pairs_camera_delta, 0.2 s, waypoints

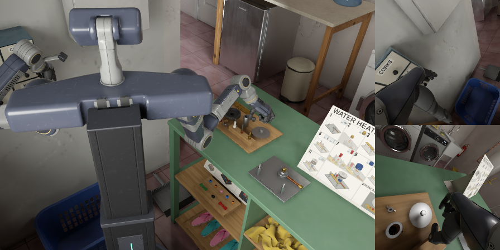R 335 -13 1611, -2 78 63, 98 14 -13, 25, tips 17 19 106, 16 74 108, 6 44 74, -10 40 66, -21 39 59. L -534 -151 1369, -2 77 63, 18 63 -76, 96, tips 15 12 123, 21 -106 124, 4 -106 125, -13 -107 122, -28 -102 104. Base. Camera 1102, 2 -77 -64

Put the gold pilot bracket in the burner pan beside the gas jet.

R: position x=-13 y=-29 z=+39 rotation rx=+0.7 ry=-11.1 rz=-9.3 grip=+1 thumb thumb_x=+0 thumb_y=+0 thumb_z=+0 index index_x=+0 index_y=+0 index_z=+0 middle middle_x=+0 middle_y=+0 middle_z=+0 ring ring_x=+0 ring_y=+0 ring_z=+0 little little_x=+0 little_y=+0 little_z=+0 | L: position x=+0 y=+0 z=+0 thumb thumb_x=+0 thumb_y=+0 thumb_z=+0 little little_x=+0 little_y=-3 little_z=-2 | base forward=+0 left=+0 turn_left=+0.0
